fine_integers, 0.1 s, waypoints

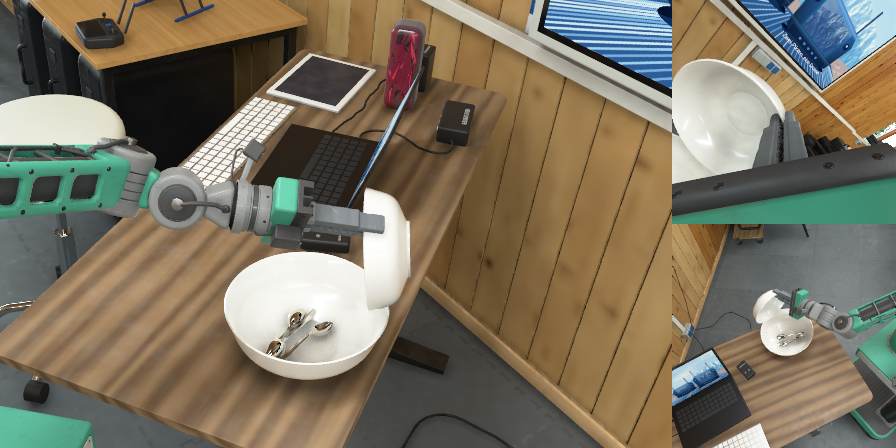R 520 386 267, 95 25 -17, 27 -42 87, 4. Camera 565 -477 908, -9 80 -60, 98 16 7
52038,38625,26710,16339,12865,15976,362

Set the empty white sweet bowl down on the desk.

51021,38194,27398,18251,12034,15593,0
